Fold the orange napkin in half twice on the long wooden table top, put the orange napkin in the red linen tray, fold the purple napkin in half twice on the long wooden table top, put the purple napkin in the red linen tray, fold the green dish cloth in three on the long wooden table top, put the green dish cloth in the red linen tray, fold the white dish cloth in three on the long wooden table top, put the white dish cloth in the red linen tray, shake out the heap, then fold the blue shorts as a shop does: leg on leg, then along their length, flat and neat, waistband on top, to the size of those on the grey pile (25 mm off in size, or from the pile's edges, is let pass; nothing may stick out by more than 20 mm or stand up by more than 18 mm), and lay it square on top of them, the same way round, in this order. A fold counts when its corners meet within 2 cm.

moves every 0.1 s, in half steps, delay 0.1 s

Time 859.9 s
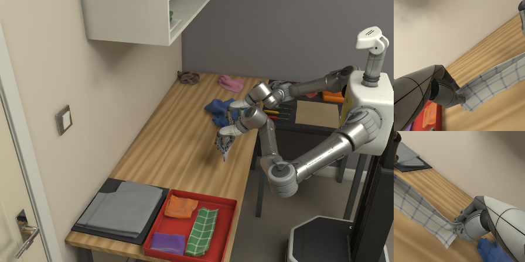C532 R545762679492600502403491524000t518546633i529557636m507557636r489551631e620748741 L531762625492600502597509476000t518454635i518439637m506441635r489449631e579732531

Rt503525489 Lt504470486 B500508500
Rt503525488 Lt504470486 B499516500
Rt503524488 Lt504470486 B498525499
Rt503524488 Lt504470486 B498533499
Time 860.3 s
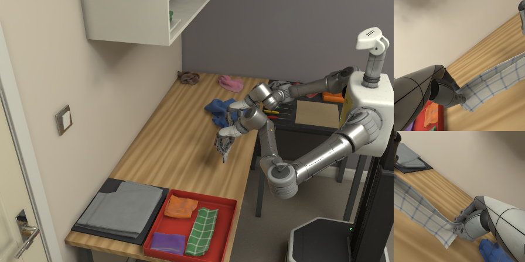C532 R544762674492600502403491524000t518546633i529557637m507557636r489551631e619748735 L530762619492600502597509476000t518454635i518439637m506441635r489449631e577732525

Rt503524488 Lt504470486 B498541500
Rt503525489 Lt504470486 B498548500
Rt503525489 Lt504470486 B497555499
Rt503525489 Lt504470486 B497560499
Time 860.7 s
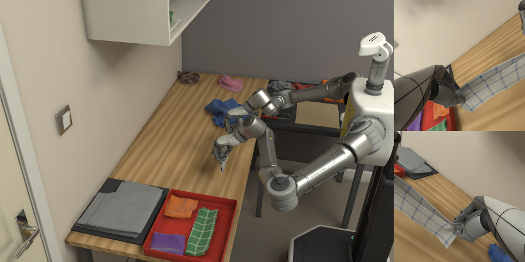C532 R540762655492600502403491525000t518546633i529557637m507557636r489551631e615748715 L526762600492600502597509476000t518454635i518439637m506441635r489449631e573732506

Rt503525488 Lt504470486 B497565499
Rt503524488 Lt504470486 B496569499
Rt503524488 Lt504470486 B496571499
Rt503524488 Lt504470486 B496571500
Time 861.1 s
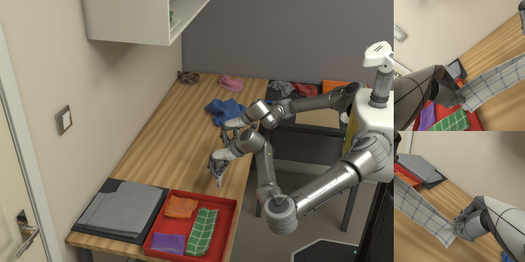C532 R535762627492600502404491525000t518546633i529557637m507557636r489551631e610748687 L521762572492600502597509475000t518454635i518439637m506441635r489449631e567732478

Rt503525488 Lt504470486 B496572500
Rt503525489 Lt504470486 B496571499
Rt503525489 Lt504470486 B497568499
Rt503525489 Lt504470486 B497566499
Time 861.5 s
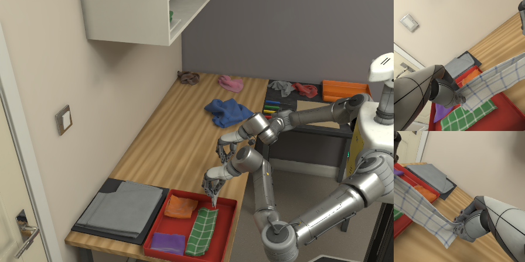C532 R529762597492600502404491525000t518546633i529557637m507557636r489551631e604748658 L515762542492600503596509475000t518454635i518439637m506441635r489449631e561732449

Rt503525488 Lt504470486 B497562499
Rt503524488 L502498502t504470486 B497556499
Rt503524488 Lt504470486 B497550500
Rt503524488 Lt504470486 B498543500
